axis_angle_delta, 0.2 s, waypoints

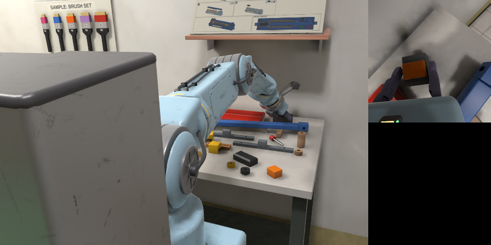R 886 -71 32, 57 -40 -72, -58 -82 -1, 57. Base. Camera -286 -228 454, 84 42 -35, 43 -90 -5

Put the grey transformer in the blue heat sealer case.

position: 0.2 0.0 -0.3; rotation: -0.32 -0.94 0.09 0.1
base: 0.0 0.0 0.0
